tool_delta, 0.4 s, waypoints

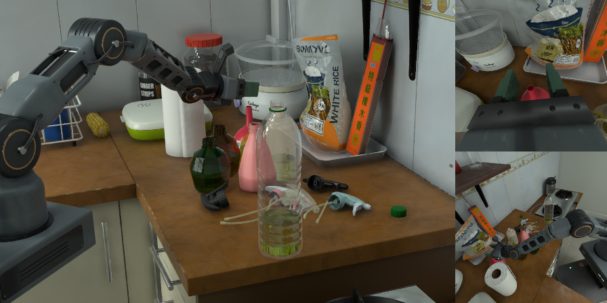R 31 491 1874, 78 22 59, 60 -2 -80, 51. Camera 674, -1 34 94, 100 4 0

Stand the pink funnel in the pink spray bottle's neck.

R480486512501502504500
